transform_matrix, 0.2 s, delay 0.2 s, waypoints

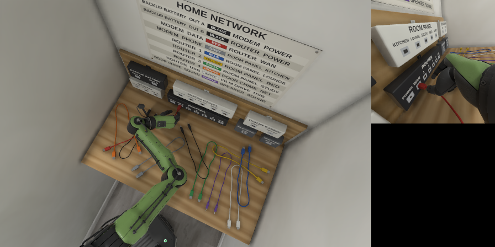R 368 -678 903, 27 -66 -70, -86 -49 14, 12, tips 15 28 124, 15 66 125, 6 44 74, -10 40 66. Base. Camera -1 -440 2063, 24 -20 -95, -66 -75 -1
matrix: 0.432 -0.861 0.268 0.368 -0.564 -0.490 -0.665 -0.678 0.704 0.136 -0.697 0.903; gripper: 0.012; thumb: 0.015 0.028 0.124; index: 0.015 0.066 0.125; middle: 0.006 0.044 0.074; ring: -0.010 0.040 0.066
base: 0.000 0.000 0.000

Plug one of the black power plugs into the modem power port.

matrix: 0.457 -0.816 0.355 0.368 -0.441 -0.554 -0.706 -0.660 0.773 0.166 -0.612 0.919; thumb: 0.015 0.027 0.124; index: 0.015 0.065 0.125
